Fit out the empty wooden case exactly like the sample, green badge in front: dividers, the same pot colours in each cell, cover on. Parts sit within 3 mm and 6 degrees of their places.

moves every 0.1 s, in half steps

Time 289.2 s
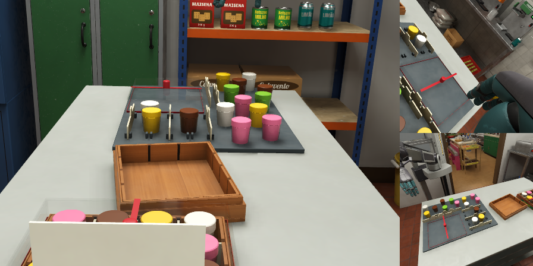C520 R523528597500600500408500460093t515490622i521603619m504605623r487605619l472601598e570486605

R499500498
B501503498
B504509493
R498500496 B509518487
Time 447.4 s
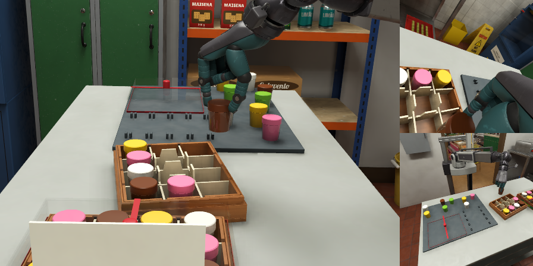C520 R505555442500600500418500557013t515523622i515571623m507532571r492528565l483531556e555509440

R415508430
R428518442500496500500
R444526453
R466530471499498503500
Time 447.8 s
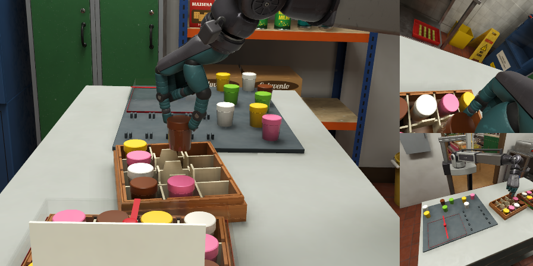C520 R491559429501600501416500555014t515523622i515571623m507532570r492528565l483531556e539511428

R484530489
R496518500
hold
R499500503
hold
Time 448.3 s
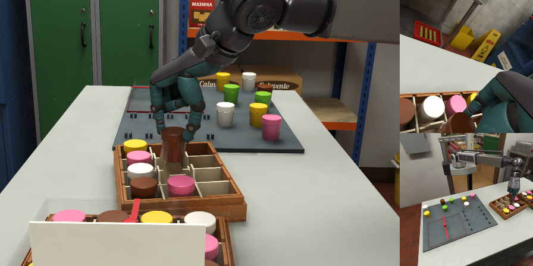C520 R490563429500600500416500555014t515523622i515571623m507532570r492528565l483531556e538515427

R499502503
R503512501
R504524498
R504540498t501522493m500501500r500501498
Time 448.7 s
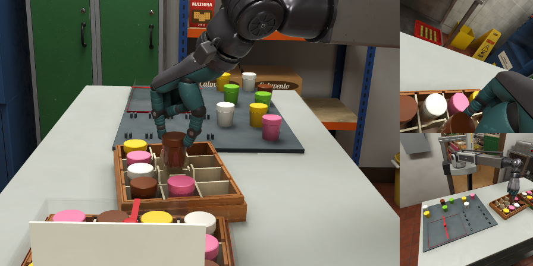C520 R490565428500600500416500555014t515523622i515571623m507532570r492528565l483531556e538518427

R503550501500502500500
R501548502
R501538502t501516495i503483497
R499524503t501506499i501494500r499500500
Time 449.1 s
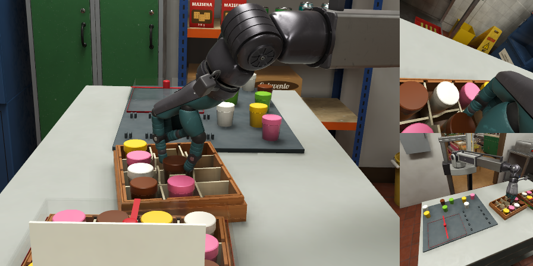C520 R491575428500600501417500556014t514523622i515571623m507533570r492529564l483531556e539526426

R498512501t501500500i500501500r500500501
R498504501t500499500
Rt500499500
Rt500499500i500501500r500500499
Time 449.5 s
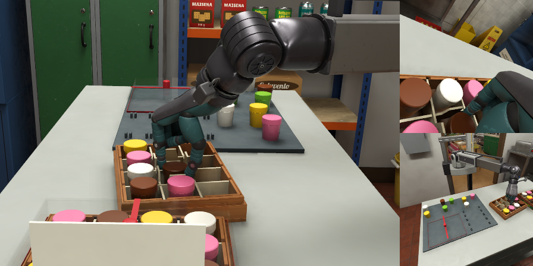C520 R491577428500600501417500556017t515521622i515573623m507533570r492529565l483531556e538528426

Rt500497500i500503500
Rt501494500i500506500m500500503r500500503l500500502
Rt500495500m500499507r500499505l499500508
Rt500498500m500500510r499502509l499500507
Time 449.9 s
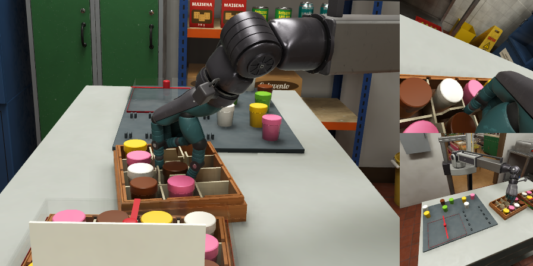C520 R490577428500600501417500556025t515516622i515579623m507532575r492528569l483530561e538528426

Rm500502510r499502507l500501509
R501498502r499501504l500501506
Rr500501503l500502506
Ri500499500m499501503r500501503l500501502
Rm499501503l500501502
Rm500501503l500501502
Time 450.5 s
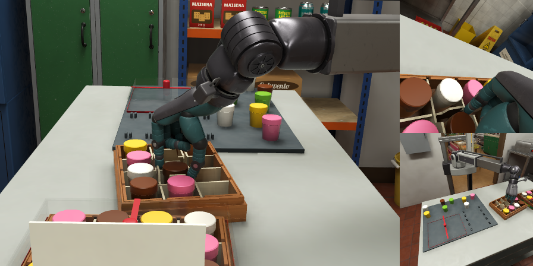C520 R491577428500600501417500556026t515516622i515579623m506535585r492531578l482532569e539527426

Rm500501502
R499498503m500501501
R499480503m500501501l500500501
R500458504t500498500i500503500
R508446518
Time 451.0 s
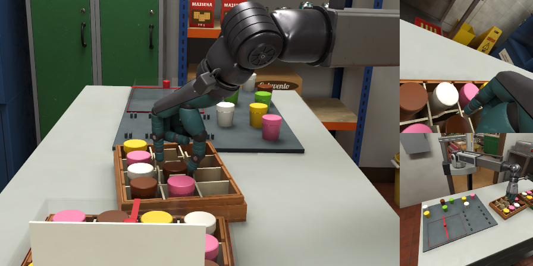C520 R491572428500600500417500556027t515516622i515579623m506536587r492531578l482532570e539524427

R517446538t500498500
R530458568
R544474594
R550488609
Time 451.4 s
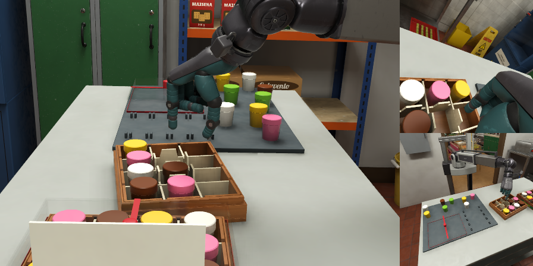C520 R497564442500600500417500556030t515514622i515581623m506536587r492531578l482532570e546516439

R551496611500502500500
R552500613
R552500613499502498500
R552500613499504498500
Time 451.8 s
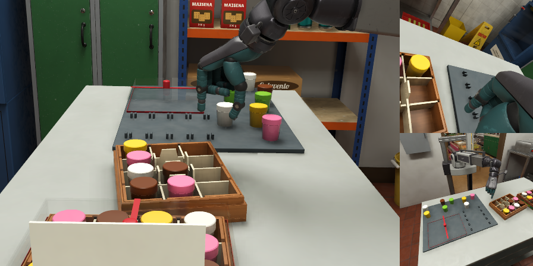C520 R508563466500600499417500556030t515514622i515581623m506536587r492531578l482532570e558516460

R552500613
R552500613502502499500
R552500613502502499500
R551502611
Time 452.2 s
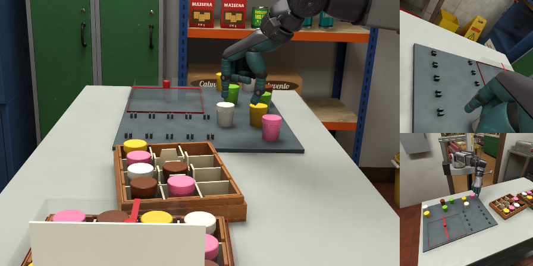C520 R520563490500600499418500558030t515514622i515581623m506536587r492531578l482532570e570516480

R550506609502502499500
R545512598
R537516584
R526520559
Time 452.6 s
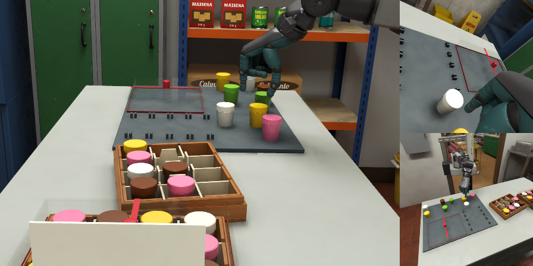C520 R530565511500600500419500558030t515514622i515581623m506536587r492531578l482532570e579518497

R515524535
R505516515
R501506506
hold
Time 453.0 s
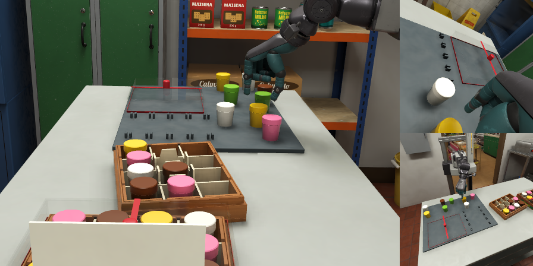C520 R532568516500600500419500558030t515514622i515581623m506536587r492531578l482532570e582521500

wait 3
R498502501
R497502499
hold
hold
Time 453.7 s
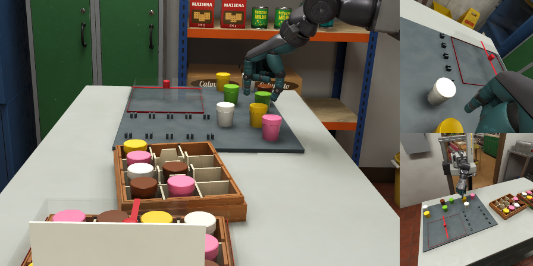C520 R532569515500600500419500559030t515514622i515581623m506536587r492531578l482532570e581521500

hold
R498510501498502501500
R496518502t500502500i500502500
R497526503t500505500i500498500
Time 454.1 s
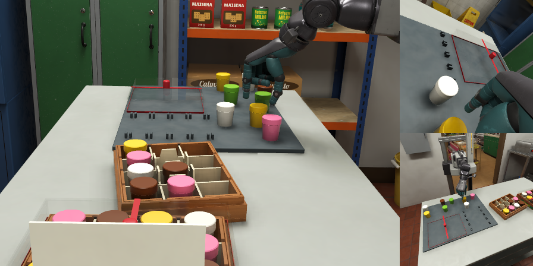C520 R532571515500600500419500559029t515515622i515582623m506536587r492531578l482532570e581523500

R499528503t500508500i500494500
R500524500t500510500i500491500
R498514501i500491500
R498506501i500492500
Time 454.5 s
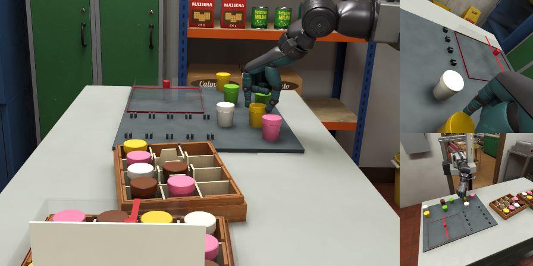C520 R532575515500600500419500559017t515523622i515574623m506536587r492531578l482532570e581527500

Rt501496499i501493499
Rt501505498i501485498m500499497r500499496l501499497
Rt502515495i503479496m500498496l502499496
R499498503t502520494m500498496r500499496
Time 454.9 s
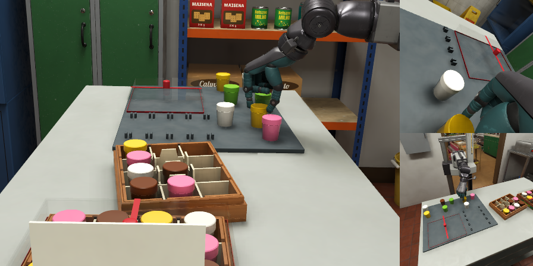C520 R532576515500600500419500559017t515520622i515569623m506535584r492530575l483531567e581527500

R499476503t502523493i503479495m500498496r500499496l502500496
R498452501m500498496r500499496l501499496
R497432499t501521494m500499496r500499496l501499496
R496422495t501520495m500499496r500499496l501499496
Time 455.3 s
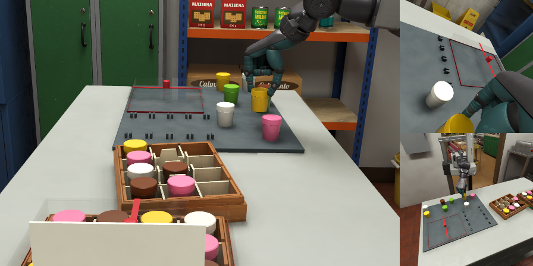C520 R531564515500600500419500559015t515521621i515570623m507533579r492529571l483530562e581519500

R482432475m500499496r500499496l501500496
R467452449t502521494m500499496r500499496
R450474421t502522494m500499496r500499496l500500498
R438488405500498500500m500499496r500500496l500500498
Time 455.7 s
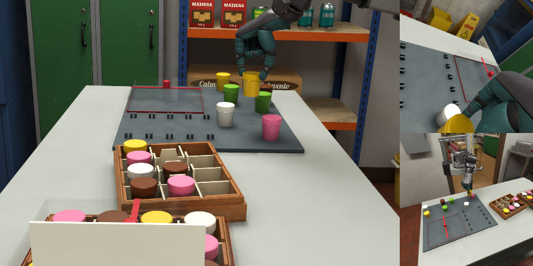C520 R524555502500600500419500559015t515521622i515569623m507532574r492528567l483530558e575510491

R434496396500496500500
R434500394t502521494m500500497l500501499
R434502394498498501500t501521494r500501497
R434500396498498501500
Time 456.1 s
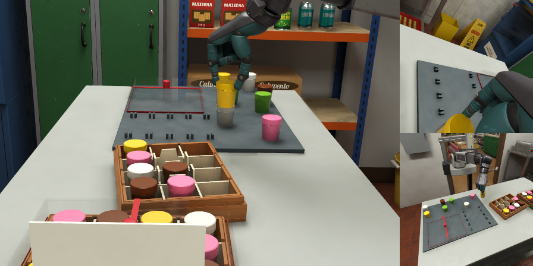C520 R509555478500600500418500558015t515521622i515570623m507532571r492529564l483531556e560509472

R435500397498496501500
R434500396
R437502397
R439504400498498501500
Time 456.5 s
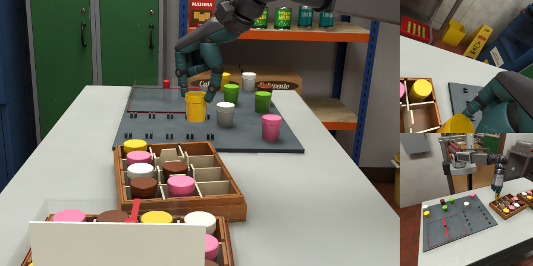C520 R496555455500600500417500556015t515521622i515570623m507532571r492529564l483531556e546509452

R445514415
R457524432
R473530457
R487530480
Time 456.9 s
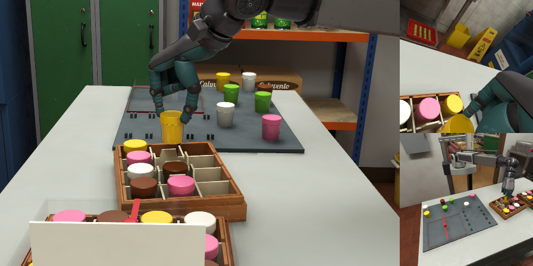C520 R488561442500600500417500556015t515521622i515570623m507532571r492529564l483531556e536512439

R496520495
hold
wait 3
R499498503
R500498504
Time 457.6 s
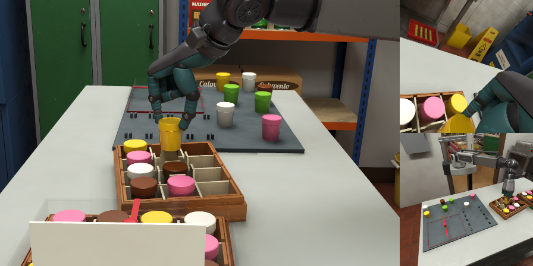C520 R487562441500600499417500556015t515521622i515570623m507532571r492529564l483531556e536515438

R500498504
hold
hold
R500512500500498500500
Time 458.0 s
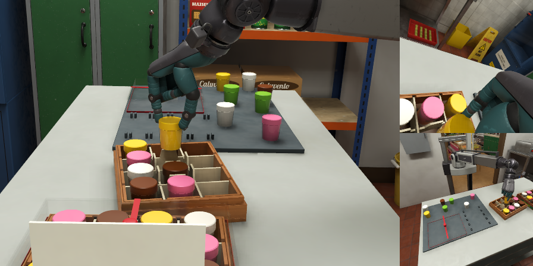C520 R487562442500600499417500556015t515521622i515570623m507532571r492529564l483531556e536515439

R500526500
R501540502
R499550503
R499548503
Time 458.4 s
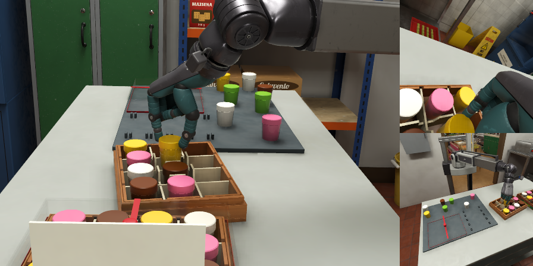C520 R487572442500600500417500555015t515521622i515570623m507532571r492529564l483531556e536522439

R501540502t501516496i502484497m500501499
R501524502t501505499i501494499m500500499r500500499
R499512503t500499500i500501500m500500501r500500499
R499504503m500500501r499500500
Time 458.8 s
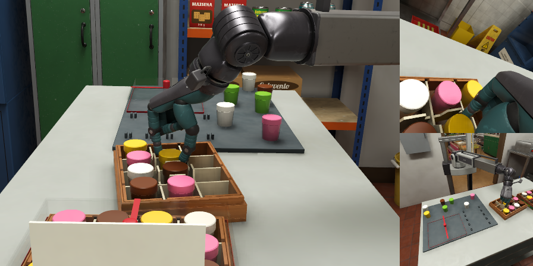C520 R487576442500600500417500555018t515519622i515571623m507532571r492529564l483531556e536527439

Rr499500500
Rt500499500i500501500r501500500
Rt500497500i500503500r501500500
Rt500494500i500507500m500501503r500500503l500500502
Rt500497500m500502506r499501506l500500508
R498496501t500499500m500501506l500499508
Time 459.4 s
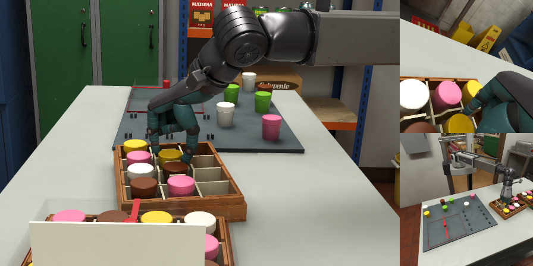C520 R487576442500600499417500555026t515514622i515578623m507533574r492529567l483531559e536527439

R499474503t500501500m500500508r499500503l500500506
R503450507t500499500i500503500m500501507r499500505
R511444530500498500500m500501506r499500505l500501502
R520448559r500501503l500501502
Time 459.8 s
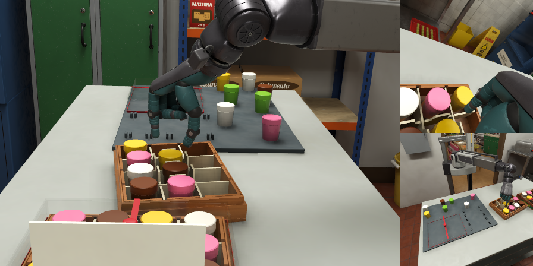C520 R488568444499600499416500555028t515514622i515581623m507534583r491530574l482531565e538520441

R531466591500496500500m499502504r500501503l500501502
R539480614500494500500r500501503l500501505
R542494626500494500500r500501502l500501505
R542498626500494500500
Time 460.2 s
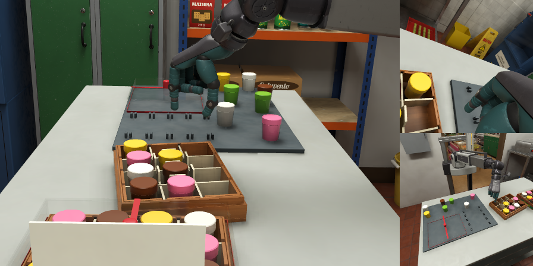C520 R496563466499600499414500551030t515514622i515582623m506536586r491531578l482532569e547516461

R543500627502492499500
R543500627502492499500
R543502627502494499500
R542504621502494499500
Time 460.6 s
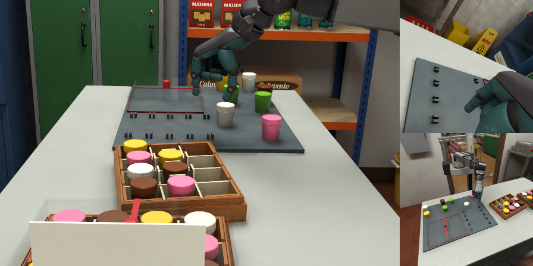C520 R506563494499600500411500546030t515514622i515582623m506536587r491531579l482532570e557516486

R537510608
R530518594500496500500
R521524563
R512524536
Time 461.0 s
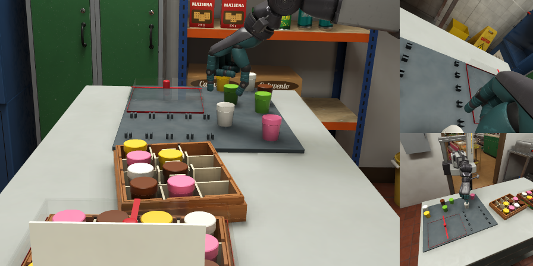C520 R513567513499600499410500543030t515514622i515582623m506536587r491531579l482532570e564519503

R505516515
hold
hold
hold
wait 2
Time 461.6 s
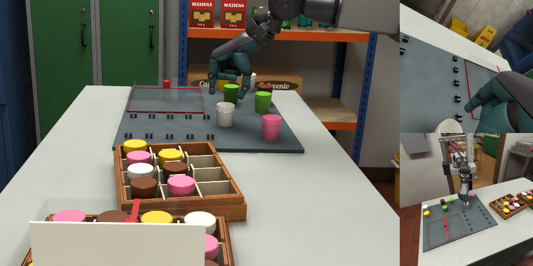C520 R513569515499600500410500544030t515514622i515582623m506536587r491531579l482532570e565521504

R498502501
hold
hold
hold
R500508500
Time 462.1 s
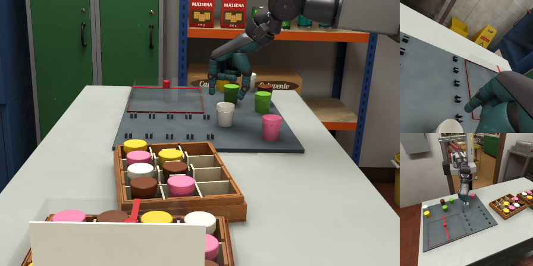C520 R513569515499600500410500544030t515514622i515582623m506536587r491531579l482532570e565521504

R500518500501500497500t500501500i500498500
R500526500t500504500i500495500
R498530501t500508500i499492500
R500524500t500510500i499490500
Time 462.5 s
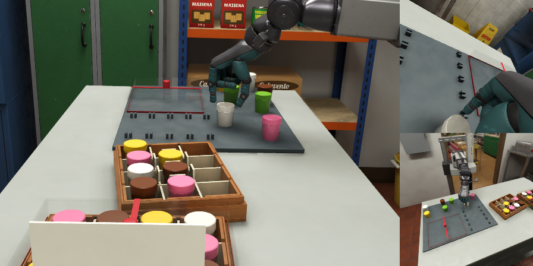C520 R513574515501600500410500544024t515518622i515577623m506536587r491531579l482532570e564525503

R500514500i500495500
R498506501t500501500i500497500
Rt501500499i502489499m500500499r500500498l500500499
R499502503t501508497i502481497m500498496r500499496l501499497
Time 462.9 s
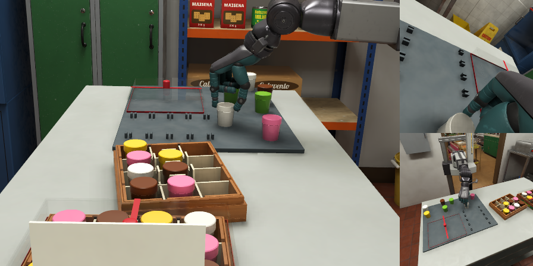C520 R513576515501600500410500544018t515521622i515572623m506536587r491531578l482532570e564526503

Rt502517495i503476495l501499496
Rt502520495i503481496m501498496r500499496l502499496
Rt502523494i503479495m501498496r500499496l502500496
R500488500m500498496r500499496l501500496
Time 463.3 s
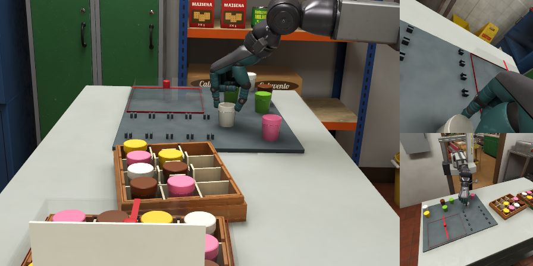C520 R513576515501600500410500544016t515520622i516568623m507534582r492530574l483531565e565526503

R498466501m500499496r500499496l501499496
R498444501i503478495m500499496r500499496l500499496
R498428501m500499496r500499496l500500496
R493428490m500499496r500499496
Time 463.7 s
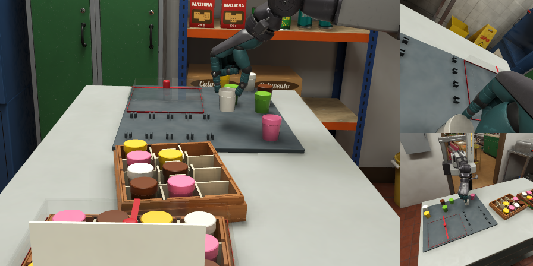C520 R513565515501600500410500544015t515520622i515568623m507532577r492529569l483530559e564517503

R484440468500502500500m500499496r500499496
R470460441500504500500t502521494r500500496l500500499
R457478416500506500500m500500497
R449492400500506500500
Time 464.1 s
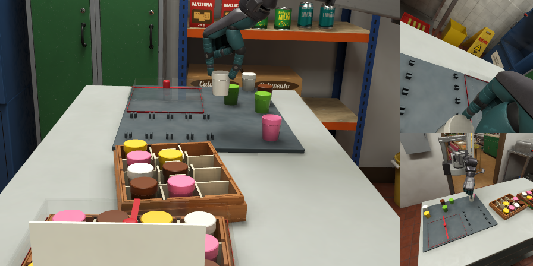C520 R508555503500600501411500546015t515520622i515568623m507531573r492528566l483531557e558509493

R447496394500506500500m500501498r500500497
R448500396498508501500
R449500394498508501500
R450502395500506500500
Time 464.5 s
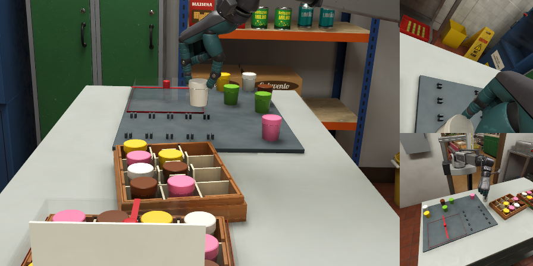C520 R496555479500600501414500551015t515520622i515568623m507532571r492528564l483531557e546509472

R448504396500506500500
R453510409498506501500
R462520425498504501500
R474526446
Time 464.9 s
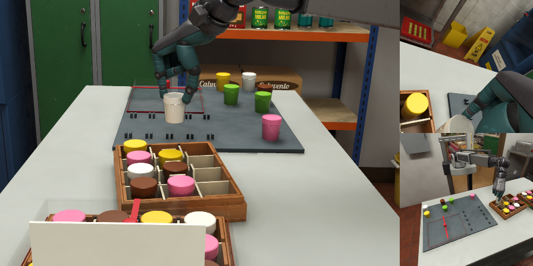C520 R487557459501600501416500555015t515520622i515568623m507532571r492528564l483531557e536511453

R485530472
R494524492
hold
hold
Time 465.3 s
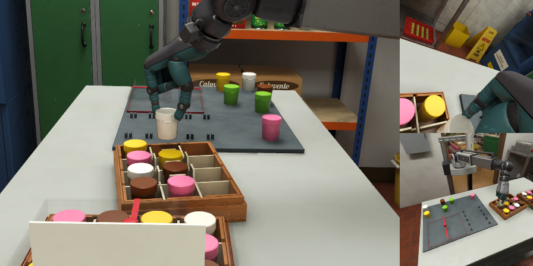C520 R485562455500600500416500555015t515520622i515568623m507532571r492528564l483531557e534515449

hold
R499500503
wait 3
R500512504
R498526505500502500500
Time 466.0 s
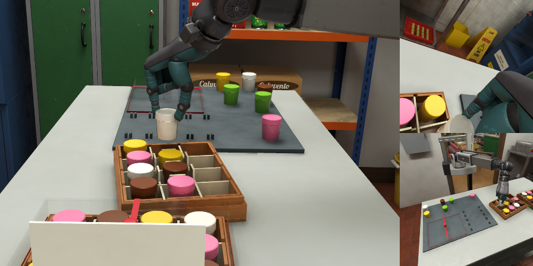C520 R485563455500600500416500555015t515520622i515568623m507532571r492528564l483531557e534516450

R497542503
R498550501
R501546502
R501540502t501516496i503484497m500500499
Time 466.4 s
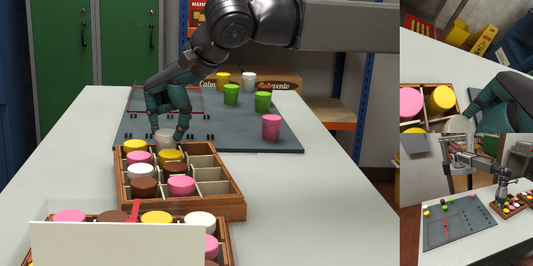C520 R484573455500600501417500556015t515520622i515568623m507532571r492528564l483531557e533524450

R499524503t500506499i501494499r500500499
R499512503t500499500i500501500m500500501r500500501
R501504502m500500501r499500500
Rt500499500r500500499
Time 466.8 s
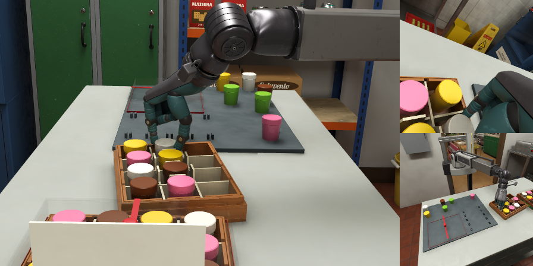C520 R484577455500600500417500556018t515518622i515570623m507532571r492528565l483531557e534527450

Rt500499500i499500500r500500499
Rt500497500i500502500
Rt500494500i500508500m500501503r500500503l500500503
Rt500495500i501509500m500502506l500500505
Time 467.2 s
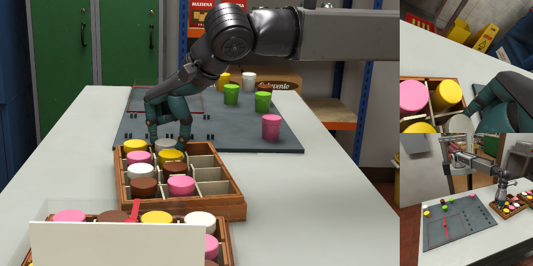C520 R484577455500600500417500556023t515515622i515574623m507533572r492528566l483531557e534527450

Rt500498500i500506500m500501506r499502507l500501509
Rt500501500m499500508r499501506l500501506
Rt500503500m499501507
Rm500501506r500501503l500501502
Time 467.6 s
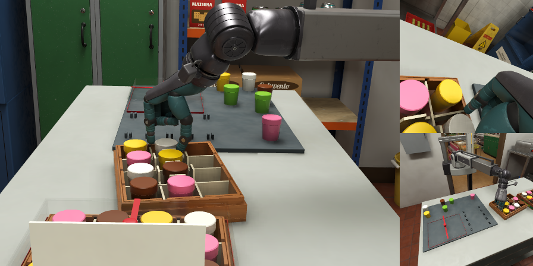C520 R484577455500600500417500556027t515514622i515579623m506534581r491529573l482531565e534527450

Rm500501503r500501503l500501502
Rm500501503r500501503l500501502
Rr500501503l500500505
Rm500501502l500500504
Rm500501502l500500502
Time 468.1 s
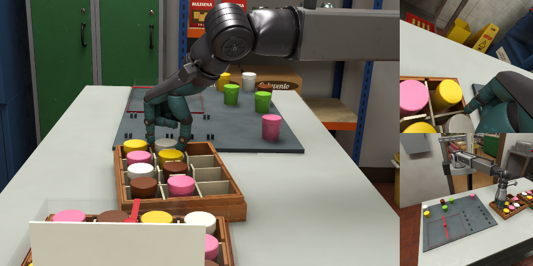C520 R484577455500600500417500556027t515516622i515580623m506536587r492531578l482532570e534527450

Rm500501501l500501501
hold
Rl500500501
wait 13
R499474503
R501448508i500504500
R509442531t500505499i500498500m500500498r500500498l501500499
